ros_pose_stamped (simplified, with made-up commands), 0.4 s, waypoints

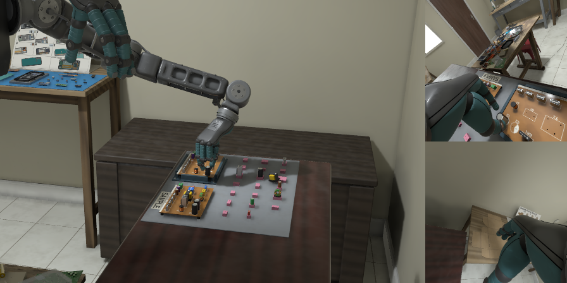R 632 -71 507, 0 0 -100, 100 0 0, 96, tips 15 -12 123, 21 106 124, 4 106 125, -13 107 122. L 291 616 47, -1 -1 -100, 7 100 -1, 12, tips 15 -28 125, 16 -66 126, 6 -44 74, -10 -40 66. Base. Camera 1262 -611 682, -58 74 -34, 78 62 2
right_pose: {position: {x: 0.6324, y: -0.0711, z: 0.5067}, orientation: {x: -0.707, y: -0.707, z: 0.000, w: 0.000}}
right_gripper: {position: 0.0960}
right_thumb: {thumb_x: 0.0150, thumb_y: -0.0120, thumb_z: 0.1231}
right_index: {index_x: 0.0211, index_y: 0.1056, index_z: 0.1242}
right_middle: {middle_x: 0.0040, middle_y: 0.1063, middle_z: 0.1253}
right_ring: {ring_x: -0.0125, ring_y: 0.1067, ring_z: 0.1216}
left_pose: {position: {x: 0.2911, y: 0.6155, z: 0.0470}, orientation: {x: -0.036, y: -0.999, z: 0.005, w: 0.006}}
left_gripper: {position: 0.0117}
left_thumb: {thumb_x: 0.0153, thumb_y: -0.0278, thumb_z: 0.1248}
left_index: {index_x: 0.0155, index_y: -0.0655, index_z: 0.1256}
left_middle: {middle_x: 0.0063, middle_y: -0.0436, middle_z: 0.0739}
left_ring: {ring_x: -0.0101, ring_y: -0.0400, ring_z: 0.0658}
base: {forward: 0.0000, left: 0.0000, turn_left: 0.000}

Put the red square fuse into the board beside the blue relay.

right_pose: {position: {x: 0.6324, y: -0.0711, z: 0.5063}, orientation: {x: -0.707, y: -0.707, z: 0.000, w: 0.000}}
right_thumb: {thumb_x: 0.0149, thumb_y: -0.0120, thumb_z: 0.1231}
left_pose: {position: {x: 0.3219, y: 0.6004, z: 0.0591}, orientation: {x: 0.112, y: -0.994, z: 0.005, w: 0.005}}
left_gripper: {position: 0.0059}
left_thumb: {thumb_x: 0.0153, thumb_y: -0.0328, thumb_z: 0.1234}
left_index: {index_x: 0.0155, index_y: -0.0605, index_z: 0.1241}
left_middle: {middle_x: 0.0062, middle_y: -0.0436, middle_z: 0.0737}
left_ring: {ring_x: -0.0101, ring_y: -0.0400, ring_z: 0.0648}
base: {forward: -0.0003, left: 0.0006, turn_left: 0.001}
